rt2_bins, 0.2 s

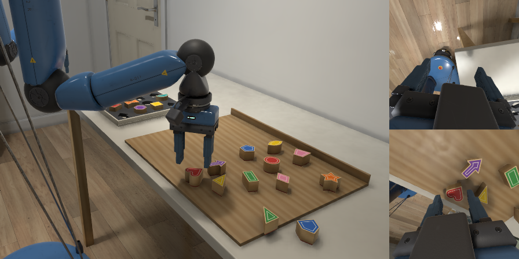R 278 -440 65, 0 0 -100, 53 -85 0, 52. L 355 447 68, 0 0 -100, 87 -50 0, 94. Base. Camera -227 -974 462, 63 66 -41, 73 -68 2

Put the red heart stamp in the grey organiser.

0 128 128 118 128 128 128 113 128 128 128 128 128 128 0 128 128 128
